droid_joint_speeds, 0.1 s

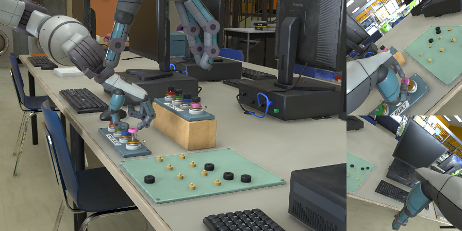R joints 83 90 -39 129 75 -72 41, 585 -420 342, 0 0 -100, 100 0 0, 119, tips 21 -14 152, 30 130 154, 6 130 155. L joints 95 64 -91 130 27 -67 78, 619 212 59, 5 1 -100, -100 3 -5, 10, tips 24 -36 134, 27 -77 136, 9 -56 79. Torso joints 406. Base. Camera 459 -1159 428, 19 95 -23, 98 -20 1

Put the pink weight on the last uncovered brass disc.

[0.00, 0.00, 0.00, 0.00, 0.00, 0.00, 0.00, 0.00, 0.000, 0.000, 0.000, 0.000, 0.000, 0.000, 0.000, 0.000, 0.000, -0.08, -0.03, -0.02, -0.05, -0.10, 0.04, 0.03, 1.00, 0.000, 0.000, 0.000, 0.000, 0.000, 0.000, 0.000, 0.000, 0.000, 0.000, 0.000, 0.000, 0.00]
